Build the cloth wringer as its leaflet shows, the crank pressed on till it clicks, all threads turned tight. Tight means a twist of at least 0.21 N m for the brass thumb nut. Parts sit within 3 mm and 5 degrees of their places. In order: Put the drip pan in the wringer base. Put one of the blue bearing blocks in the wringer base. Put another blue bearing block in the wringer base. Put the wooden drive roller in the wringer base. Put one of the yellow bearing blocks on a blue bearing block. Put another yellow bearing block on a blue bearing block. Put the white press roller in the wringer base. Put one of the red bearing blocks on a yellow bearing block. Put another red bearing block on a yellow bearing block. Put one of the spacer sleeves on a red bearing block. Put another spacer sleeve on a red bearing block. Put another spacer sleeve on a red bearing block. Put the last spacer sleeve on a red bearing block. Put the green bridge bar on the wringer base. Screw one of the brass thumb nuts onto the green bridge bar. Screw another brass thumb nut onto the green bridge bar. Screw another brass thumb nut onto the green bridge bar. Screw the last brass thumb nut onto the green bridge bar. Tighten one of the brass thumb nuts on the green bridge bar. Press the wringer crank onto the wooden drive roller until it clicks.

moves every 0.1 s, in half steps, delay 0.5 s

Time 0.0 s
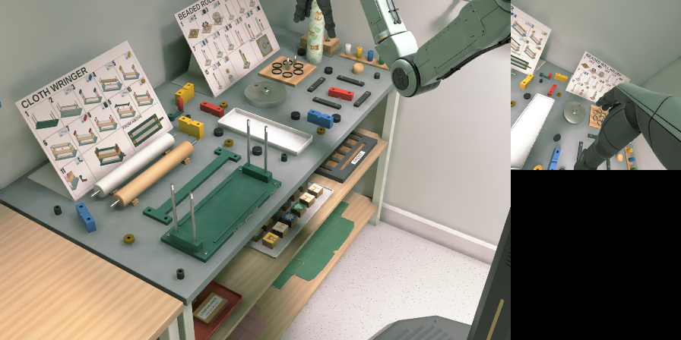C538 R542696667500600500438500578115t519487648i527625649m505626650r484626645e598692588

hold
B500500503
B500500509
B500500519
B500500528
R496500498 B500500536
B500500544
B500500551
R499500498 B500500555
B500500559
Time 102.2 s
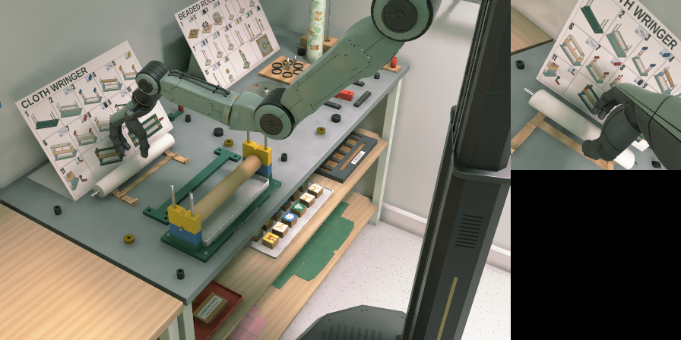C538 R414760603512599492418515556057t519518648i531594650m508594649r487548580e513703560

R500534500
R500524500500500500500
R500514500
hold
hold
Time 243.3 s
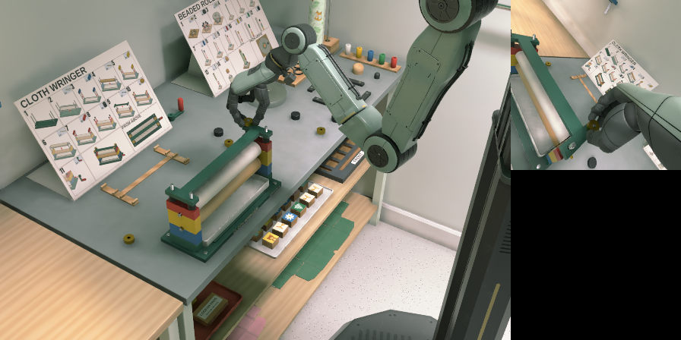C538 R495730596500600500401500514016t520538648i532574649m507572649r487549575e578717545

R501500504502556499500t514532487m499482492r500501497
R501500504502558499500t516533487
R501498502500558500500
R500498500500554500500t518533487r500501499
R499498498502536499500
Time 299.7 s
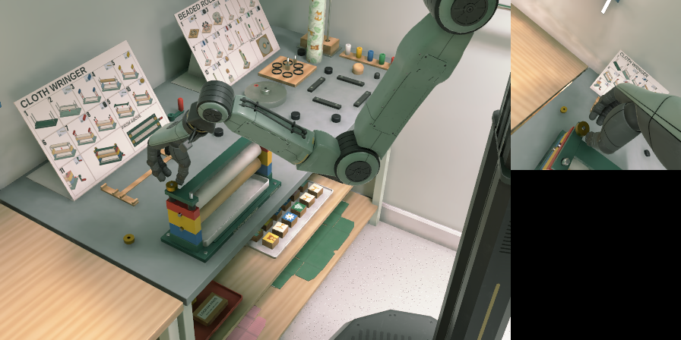C538 R449729535501600500414501552026t517532649i531578650m508578650r486548580e553711527

R514506548498496501500t503500500
R510502552500470500500t497498500m500497499
R507500528500442500500t495497500
R501498507498438501500t496498500
R499500498500464500500t496500500
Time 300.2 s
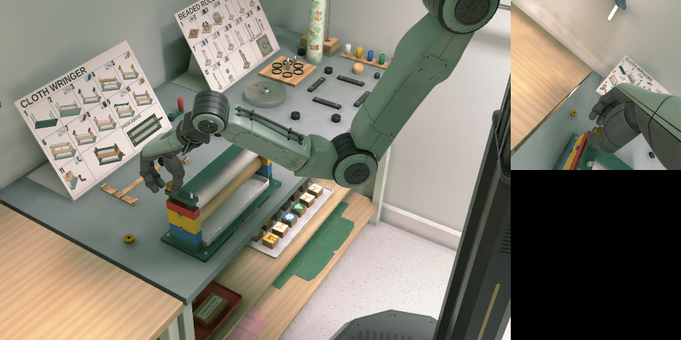C538 R448729522500600500414500551023t519536648i531578650m508579650r486548580e552710522

R499500498500490500500t498501500
R500498500m500501500
Rt500501500
hold
Rt501501500
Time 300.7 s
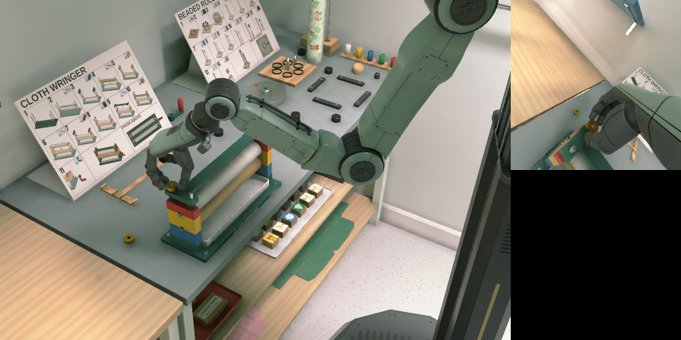C538 R450730530500600500402500519025t520534648i531578650m508577650r486548580e557713529

Rt501504500i500497500m500496500
Rt501500500i500496500m500495500
Ri500496500m500495500
Ri499500500m500495500
Ri500501500m500495500
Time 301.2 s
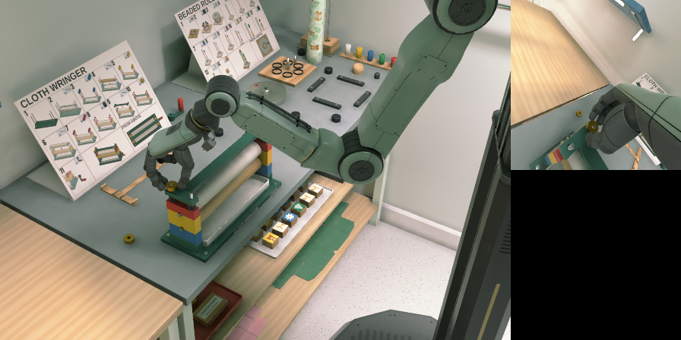C538 R450730530500600500401500514025t519534648i531578650m508578650r486548580e557713529

Rt500503499i500498499m500499499
Rt502516496i499492498m500495497r500501498
Rt502520494i499490497m499493496r500500496
R502500499500516500500t502518495
R500500500500540500500t502521494i498489497m499491496r500500497
R500500500500552500500t504524492i498488496m500489495r500500497
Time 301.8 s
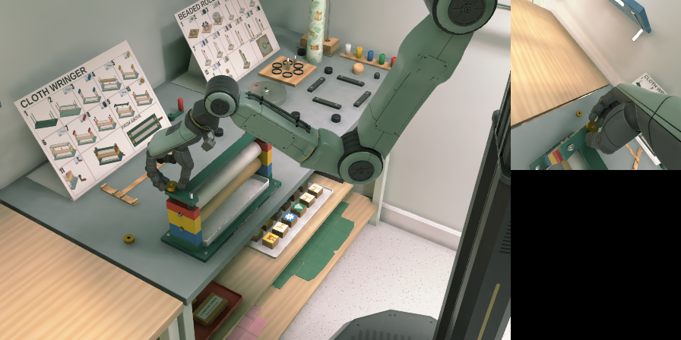C538 R450730529500600500401500514021t519533649i531576650m508572650r486548580e556712529

R499500498500554500500t505525492i497487496m500488495r500500497
R500500500502556499500t508526491m499487494r500501497
R500500500502556499500t511529490i497488496m499485493r500501497
R500500500500556500500t514533488i498487495m499483492r500501497
R500500500500556500500i497486495r500501497
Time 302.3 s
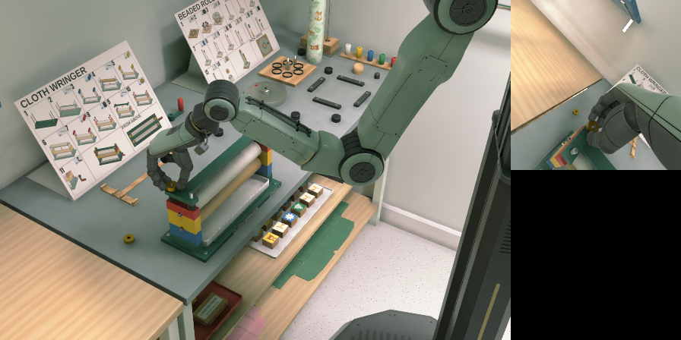C538 R450730529500600500406500533017t516537648i531573650m508572649r486549575e556712528

R499500498502556499500t517531488r500501497
R497500500500556497500t519530488i496485494r500501498
R500498500500540497500t521531488r500502499
R500498500500518500500t523531488m498484492
hold
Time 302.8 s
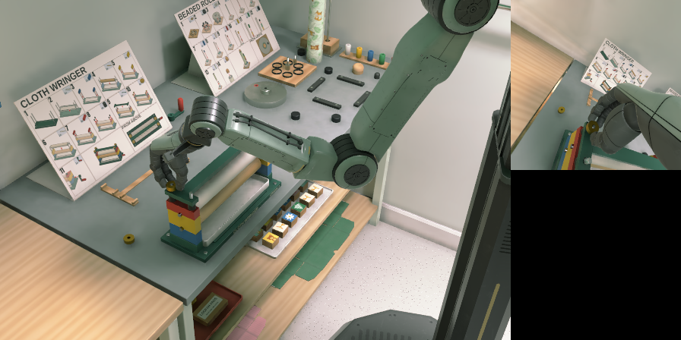C538 R450730529499600500436500577013t510539647i532571649m509571649r486550570e551710522

Rt523531488i497483494
Rt522530488i497482493m499493497
Rt521530487i496480492m500499500
R497502500500500500500
hold
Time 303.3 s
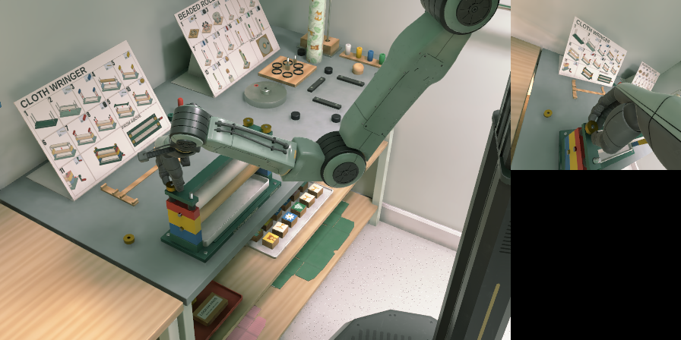C538 R451730530500600500465500594011t510540646i531572649m508568648r486552568e544706518

Rt520530487i496478491
hold
hold
R497502500500500500500t521529488i495476491m500500501
hold
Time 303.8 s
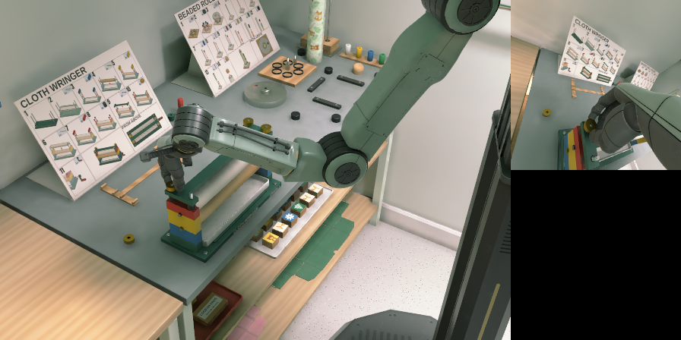C538 R452730530500600501465499594008t514541646i531575650m507562645r486552568e544706518

Rt519528488i495477491m500496498
hold
Rt512517494i498486495m500499498
Rt502503500i501497500m500503502
Rt500499500i501500500m500504502
Ri500501500m500503502
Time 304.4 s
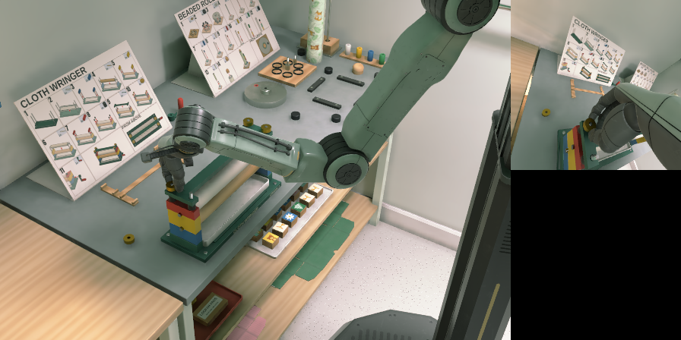C538 R452730530499600501465499594008t516541647i531576650m507561646r486552568e545706518

Rt502500500m500503501
Rt502500500i500501500
Rt503497500i500504500m500505501
Rt505492500i500506499m500513502r500498505
Rt506490501m501515503r500499506
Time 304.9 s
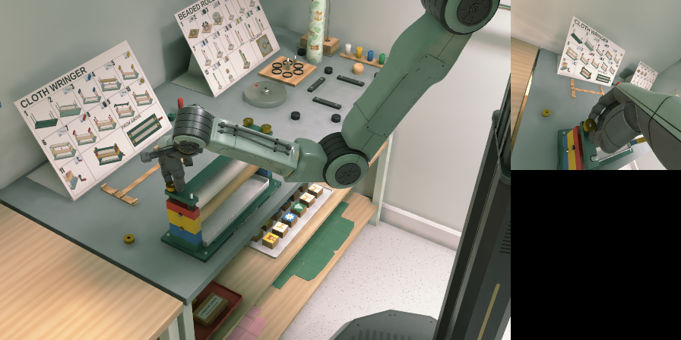C538 R452730530499600501466499594011t514539647i531577651m507561645r486552568e545706518

Rt504493502i500502500m501512503r500499506
Rt501498501m500507501r500499506
Rt500500501i500499500m500503501r500498505
Rr500498504
Rt499501501
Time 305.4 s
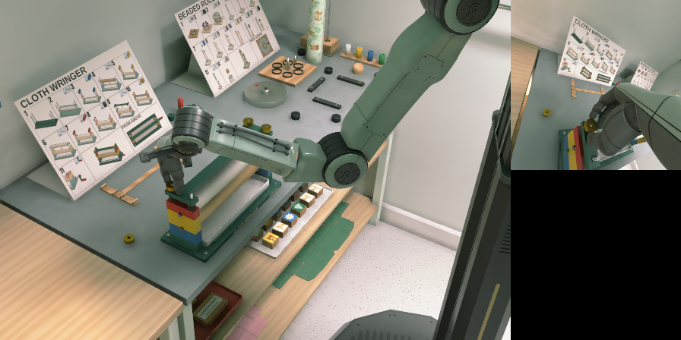C538 R452730530500600501465499594025t518533647i531582650m507572647r486551570e544706518

Rm500501500
Rr500500501
hold
R497492500500498500500t499498499i500502500m500502500
R486468499500494500500t499496499i500503500m500503500
R466458500503490500500i500503500
R439476502504484502500t500498500
